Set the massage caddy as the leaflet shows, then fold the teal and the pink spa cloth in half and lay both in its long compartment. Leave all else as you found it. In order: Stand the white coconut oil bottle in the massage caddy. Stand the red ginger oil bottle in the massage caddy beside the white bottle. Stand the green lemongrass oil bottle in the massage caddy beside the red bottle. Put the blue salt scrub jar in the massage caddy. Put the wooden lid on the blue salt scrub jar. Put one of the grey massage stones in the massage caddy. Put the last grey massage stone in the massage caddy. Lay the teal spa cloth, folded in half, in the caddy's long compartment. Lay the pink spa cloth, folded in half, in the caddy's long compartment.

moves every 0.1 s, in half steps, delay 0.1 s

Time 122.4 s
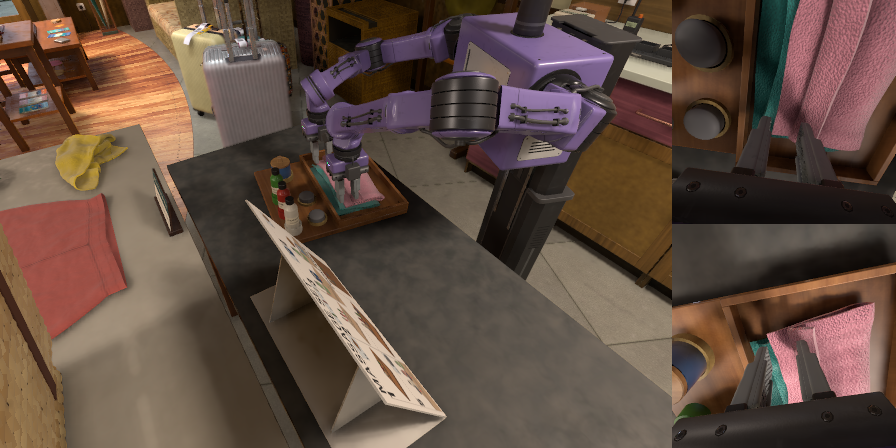C543 R481659491501600500593499537032e521609564 L499659445501600500593499537030e542567383

R496412497500500500500e487456495 L495412498
R511390504e488438508 L511390504
R525372510e492426517 L525372510
R533368513e496422520 L533368513e541430494
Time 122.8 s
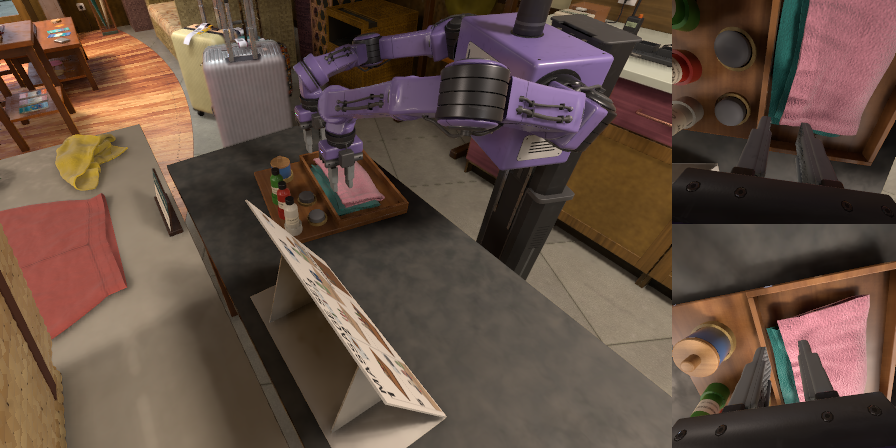C543 R478647490500600500593500537033e519603563 L497647444500600500593500537030e545561382

R535380514e500428520 L535380514
R530402512e502440514 L530402512e530448499
R521438508 L521438508
hold
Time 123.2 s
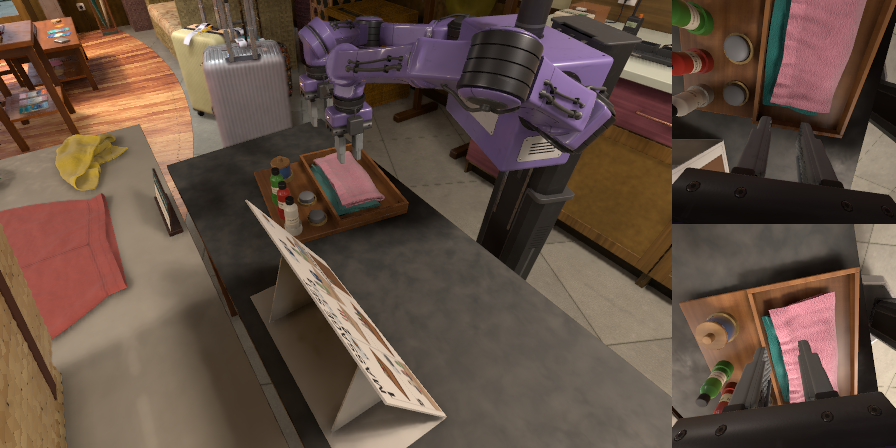C543 R483628492500600500593500537033e518592566 L502628446500600500593500537030e551552381

R504490503
L500498500500500500500
hold
hold
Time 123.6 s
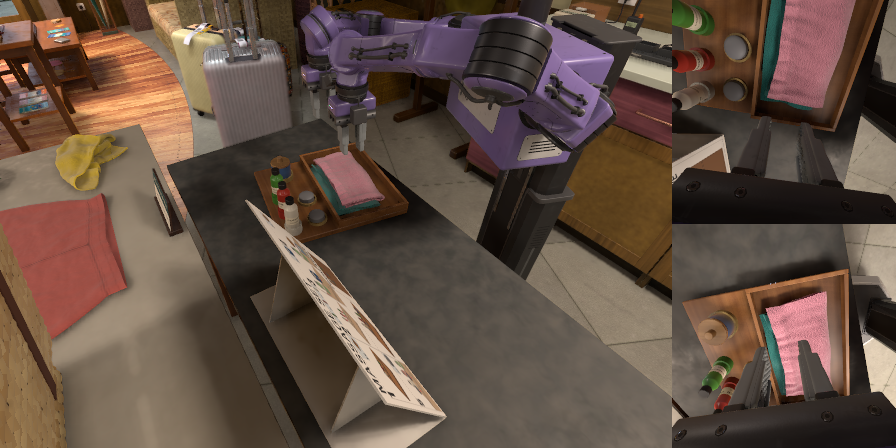C543 R485624493500600500593500537033e519589567 L503624447500600500593500537030e552550381

hold
hold
hold
hold
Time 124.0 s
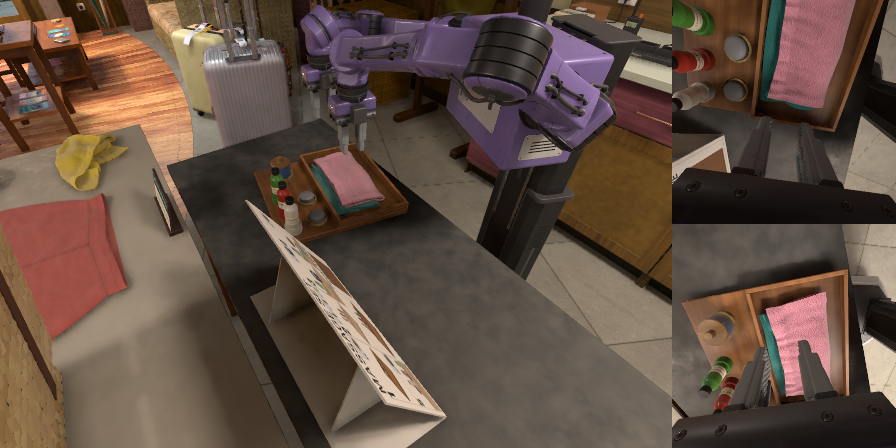C543 R485624493500600500593500537033e519589567 L503624447500600500593500537030e552550381

hold
hold
hold
hold
